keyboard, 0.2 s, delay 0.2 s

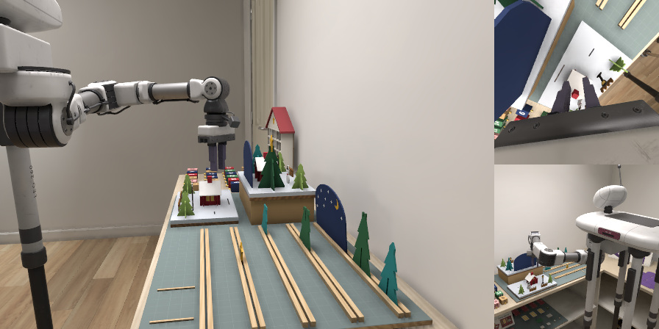R -89 180 990, 0 100 0, -60 0 -80, 24. Base. Camera 334, 0 17 98, 100 1 0

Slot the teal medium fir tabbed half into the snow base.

> d18 r1 s24 e8
